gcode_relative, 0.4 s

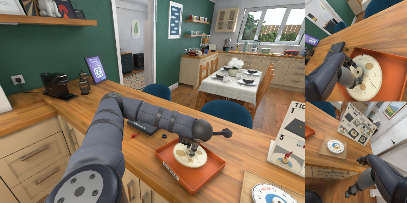R 368 -50 243, 0 0 -100, 100 0 0, 96, tips 15 -12 123, 21 106 124, 4 106 125, -13 107 122, -28 104 102. L 467 401 70, 0 1 -100, -48 -88 0, 18, tips 16 -23 124, 15 -68 125, 7 -45 63, -10 -43 56, -22 -42 51. Camera 95 80 547, 44 78 -45, 87 -49 0

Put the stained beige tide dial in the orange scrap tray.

T2 G91 G1 X0.2 Y-0.5 Z-32.8 A0.0 B0.0 C0.0 S2.9
